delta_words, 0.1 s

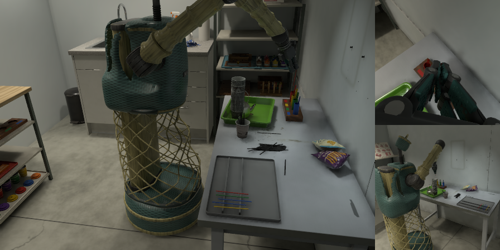R 590 517 1722, 48 85 20, 38 0 -92, 3. Base. Camera 778, -2 45 89, 100 4 0

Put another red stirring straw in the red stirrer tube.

R right 1 down 2 away 3 tipaway 0 open 1 B500500500
